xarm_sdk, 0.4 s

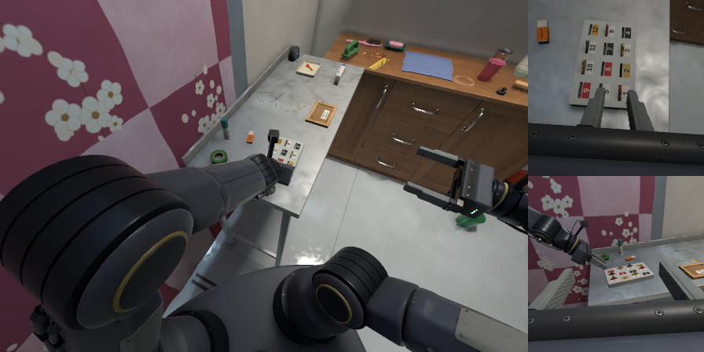R 210 -434 243, 80 60 -7, 60 -80 -1, 110. L 418 -197 95, 54 -45 -71, -64 -77 0, 28. Camera 40 -25 616, 56 -18 -81, -31 -95 0
right.set_servo_cartesian([209.9, -434.4, 243.4, -175.5, -86.0, 32.7])
right.set_gripper_position(850)
left.set_servo_cartesian([418.4, -196.8, 94.5, -179.8, -44.6, -40.2])
left.set_gripper_position(216)

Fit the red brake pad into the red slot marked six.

right.set_servo_cartesian([209.7, -434.5, 243.4, -176.4, -86.0, 33.6])
left.set_servo_cartesian([420.2, -198.1, 89.9, -179.9, -44.8, -40.1])
